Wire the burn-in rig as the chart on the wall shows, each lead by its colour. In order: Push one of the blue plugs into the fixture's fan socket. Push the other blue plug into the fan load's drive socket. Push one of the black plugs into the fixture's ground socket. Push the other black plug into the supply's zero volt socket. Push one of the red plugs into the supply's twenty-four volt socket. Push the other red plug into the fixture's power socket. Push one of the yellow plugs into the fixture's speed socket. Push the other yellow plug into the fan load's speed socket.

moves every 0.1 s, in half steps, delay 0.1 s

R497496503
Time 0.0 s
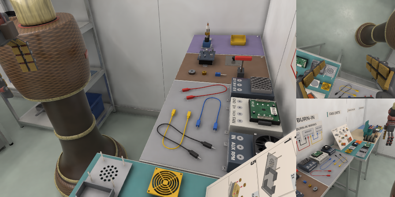C536 R406573375500600500492500600132e386426443

B503498500
B510491500
R500498500 B521482500
B530474501
B537468501
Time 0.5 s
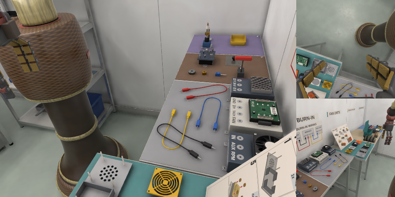C536 R413572370501600500492500600132e394426437

B541465501
B543464500
B540466501
B534471501
B525479501
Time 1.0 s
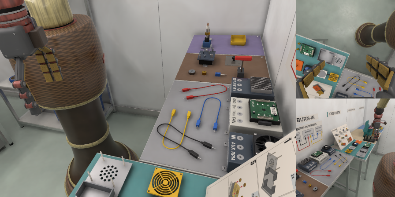C536 R436573354500600500491500600132e415426423

B515488500
hold
hold
hold
hold
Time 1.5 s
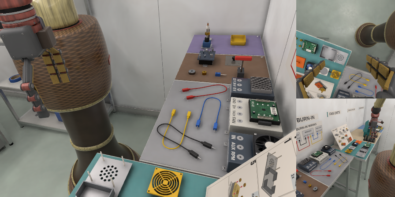C536 R439572352500600500491500600132e419426420

hold
hold
hold
hold
hold
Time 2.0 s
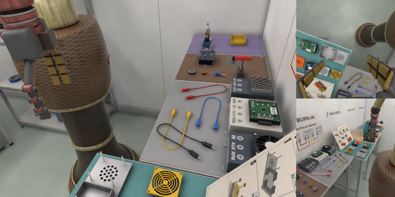C536 R440573352500600500491500600132e420426420

hold
R509498507500498500460
R524498512500494500460
R550498522500492500460
R572496533502490499500
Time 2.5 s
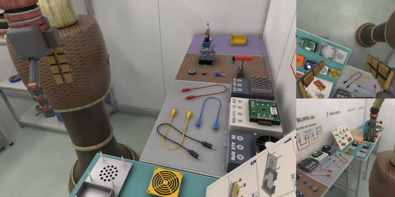C536 R445573354500600500488500599132e422426421

R596498545503494501500
R612500551503498501460
R622502553503506501460
R622502553503514501460
R620502554503522501460
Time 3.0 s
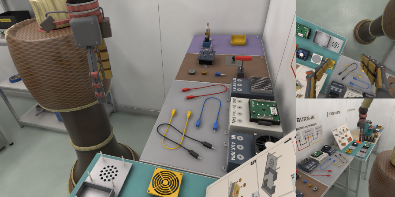C536 R473574366497600502490498599093e436428424

R620504554502526499460
R622504553502528499460
R622506553501530502460
R623508555500532500464
R623510555500532500500
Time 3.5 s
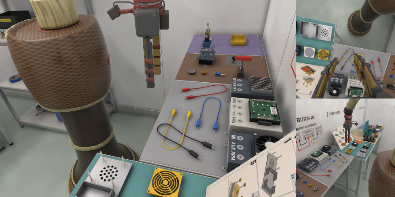C536 R504576379495600503515498599047e453433428

R622510553499528498500
R620512554497524497500
R620514554496518495500
R617514553498514494500
R604512548498506494500
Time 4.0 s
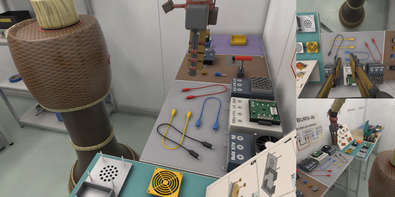C536 R536580392497600501533500594030e470442433

R585510538498500494500
R558506526498498494500
R535500516500498494500
R512498508500498496500
hold
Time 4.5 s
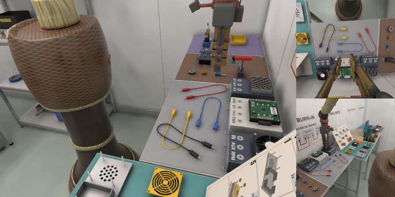C536 R550582398499600500532500595030e477447436

hold
hold
hold
hold
R497494503
R495492504
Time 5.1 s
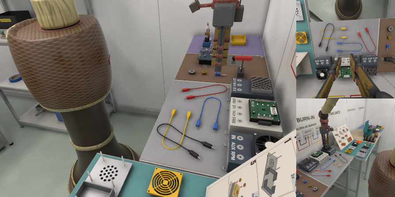C536 R550582398500600500532500595030e477447436

hold
hold
hold
hold
R498504494500504500500
R494514485500514500500
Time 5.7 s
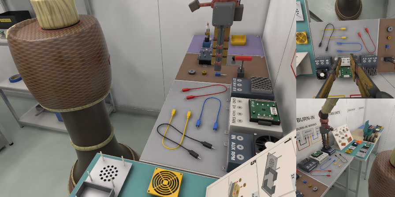C536 R550582398500600500532500595030e477447436

R491530473498536501500
R490540465496558502500
R488548462496580500500
R490548461493594499500
R489546463493602499500
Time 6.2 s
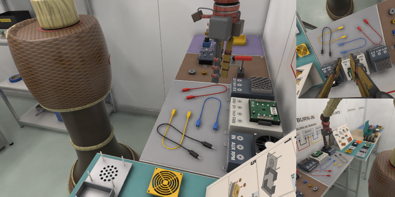C536 R548592390499600499571502570030e480454430

R489546468492604497500
R489548468494604496500
R490550472493600494500
R491552473494590496500
R493550479494572496500
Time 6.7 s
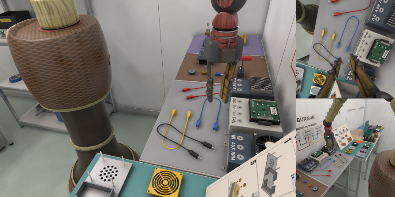C536 R546605381498600495599501489030e483464425

R496542484497546497500
R497528493497522499500
R497512499
hold
hold
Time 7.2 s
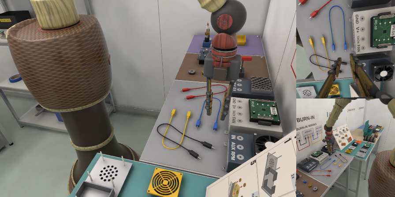C536 R546614378497600494592500461030e485470423

hold
hold
R510526530
R522556558
R520574563
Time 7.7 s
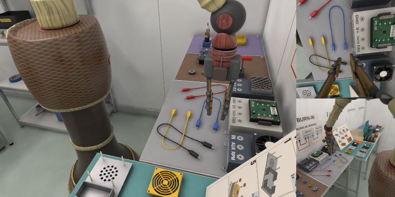C536 R547617381498600494592500462030e488473425

R513562542500500500500
R503546518
R495534504
R495524498
R496518500
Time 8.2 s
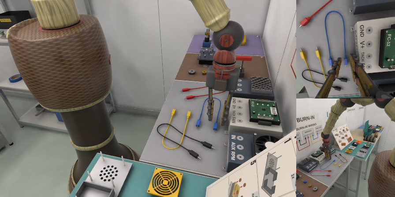C536 R550631388497600494592500461030e491482426

R498512501
R499508503
R499504503
hold
hold
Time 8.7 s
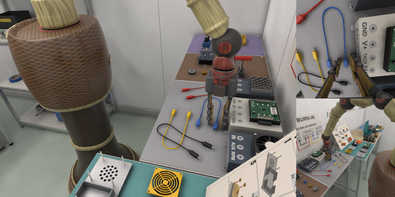C536 R550634388497600494592500461029e492485426

R496496502500500500471
R496494502
hold
hold
hold
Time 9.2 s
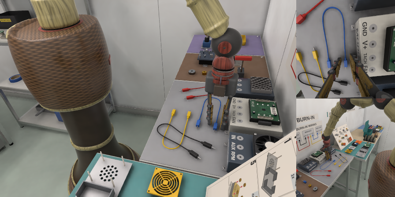C536 R550634388497600494592500461026e492484426

hold
hold
hold
hold
R499484503
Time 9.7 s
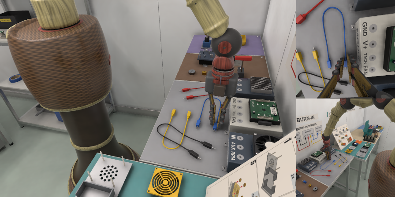C536 R550634388497600494592500461011e492484426

R498466501499500498500
R500438500500502496500
R499418498506508493500
R502404490525524487500
R504404483547540478500
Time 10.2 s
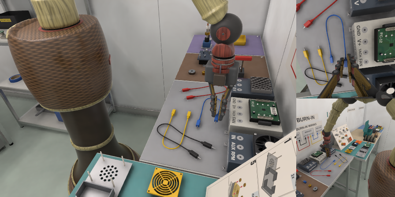C536 R550619388502600499589498455011e487473425

R504420479565550469500
R502442480571550462500
R504460483573552452500
R504468488571552447500
R502476490566556440500
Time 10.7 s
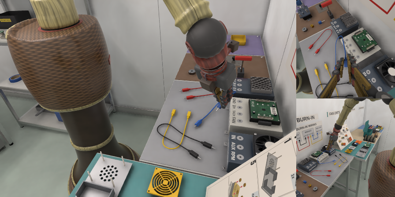C536 R551606383543579544563509423011e471474405

R503480492560562436500
R504486494550568438500
R505490496538572441500
R507494497521572450500
R511500500507574458500
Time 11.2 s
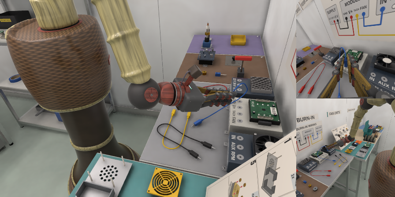C536 R553603381593528525520520404011e462488400

R517504499487572469500
R519514499473570477500
R522528495468556485500
R526544494470540491500
R522546491481522495500
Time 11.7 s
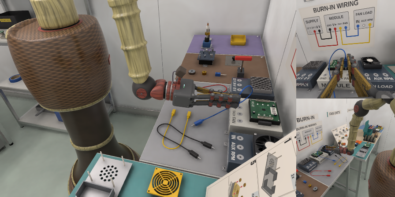C536 R559608380596508473473502404011e473501415

R515536494
R505516496497502499500
hold
hold
hold
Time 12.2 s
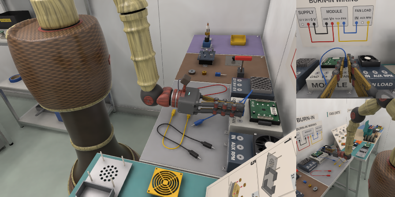C536 R561613379595506469469498405011e475507417

hold
R501498502
hold
R497504503
R498512505
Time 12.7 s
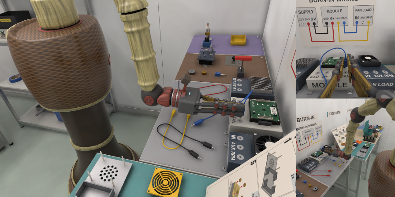C536 R562614379595506469469498405011e476508417

R498516505
R499512503
R497510503
R497510503
R497506503
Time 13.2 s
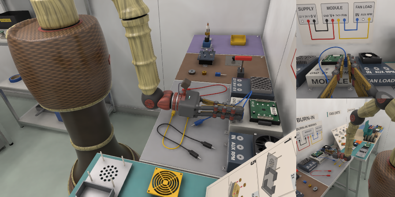C536 R562618380595506469469498405011e476512417

hold
hold
hold
R497510503
R497516503
R495524504501500502500
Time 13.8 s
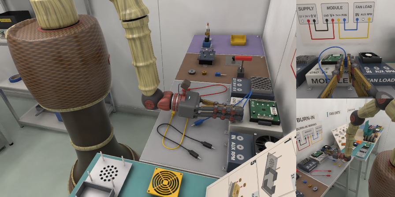C536 R562619380595506469469498405011e476514417

R493528505502500504500
R493530505502500506500
hold
R495508504
R497496503504500505500
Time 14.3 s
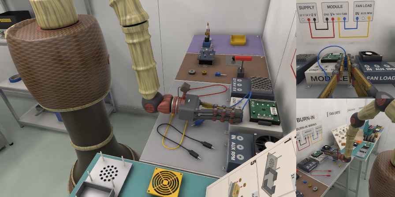C536 R561620380595504470470498405011e476516416

R497500503
R495506504
R495508504501500502500
hold
hold
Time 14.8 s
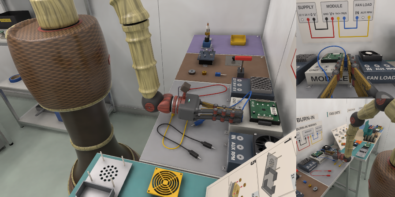C536 R561620379595505470470499405011e476515416

R497502503
R499498503501500502510
R499496503
hold
hold
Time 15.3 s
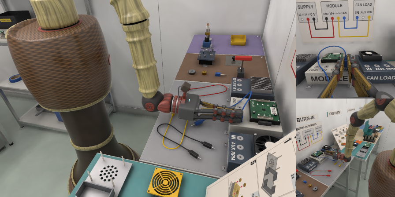C536 R562620379595506469470498405011e476515416

hold
hold
hold
hold
hold
R486494504501500502500
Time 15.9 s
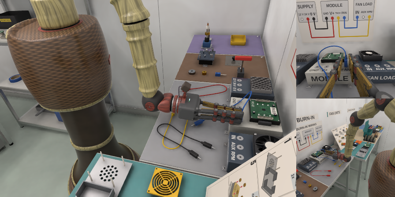C536 R562620380595506470470499405021e476514417

R472494510504502505500
R449488517508502510500
R427482524516500513500
R417468524537488511500
R415460520559474506508
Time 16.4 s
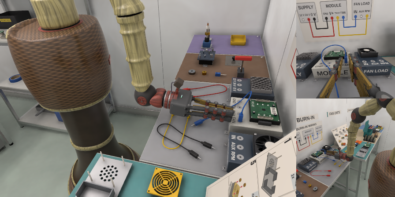C536 R551618383594516470469505405021e471502414

R433458510570460506500
R451466503565452510500
R468472500551446520500
R475476502536442530500
R481474501518442544500
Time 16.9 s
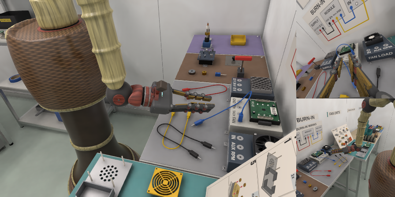C536 R537610385594530517499551414025e456487397

R483476501504442557500
R488476503486448566500
R491480504473452572500
R494482507461460573500
R494488507451466570500
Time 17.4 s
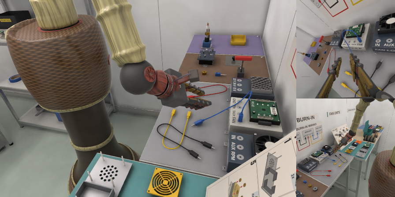C536 R534606386551572547509550414029e464467402

R494494511444472564500
R495500513441476555500
R495506513442480543500
R494516511447482535500
R493522509464488522500
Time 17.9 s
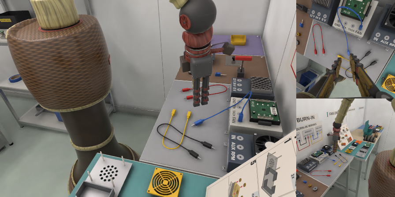C536 R533607389502599512513512401029e478457422

R495524504479494513500
R494516500
R498506501
hold
hold
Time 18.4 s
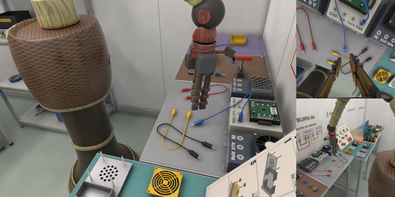C536 R533611389493600499516500401029e482460425

R497496503
hold
R498498501
R510524504
R527560508
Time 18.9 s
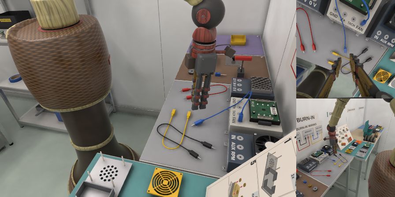C536 R533612390493600499516500401029e483461425

R531580511
R523574508
R509556505
R497540503
R494526502
